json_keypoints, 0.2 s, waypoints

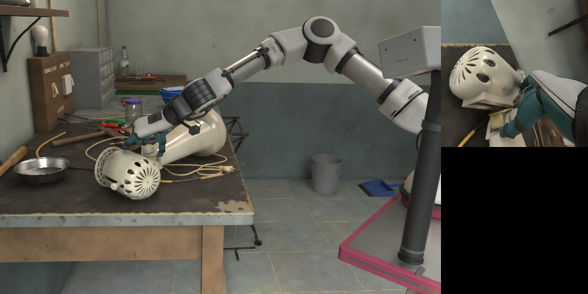R 940 320 100, 47 -17 -87, 53 84 12, 58, tips 16 0 125, 12 103 123, 7 44 74, -10 40 66. Camera 87 989 457, 62 -73 -30, -76 -65 3
{"arm": {"points": [883.3, 340.7, 203.4, 919.2, 287.5, 94.8, 960.3, 353.1, 104.3], "thumb": [16.0, 0.3, 124.7], "index": [12.4, 102.7, 123.0], "middle": [6.5, 43.9, 74.4], "ring": [-9.8, 40.2, 66.1]}}

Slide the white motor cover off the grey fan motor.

{"arm": {"points": [871.9, 329.3, 199.6, 921.3, 290.6, 92.8, 946.3, 345.9, 101.9], "thumb": [14.9, 0.3, 124.2], "index": [16.9, 89.4, 125.9], "middle": [6.5, 43.9, 74.5], "ring": [-9.8, 40.5, 65.7]}}
